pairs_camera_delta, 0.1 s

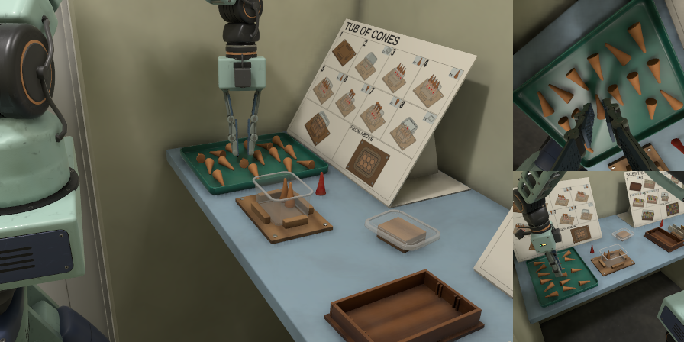R -28 -56 1148, 1 96 29, 100 -3 6, 19. Camera 476, 0 -91 -42

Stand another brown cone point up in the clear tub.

position x=+0 y=+12 z=+5 rotation rx=+0.2 ry=-0.1 rz=+0.0
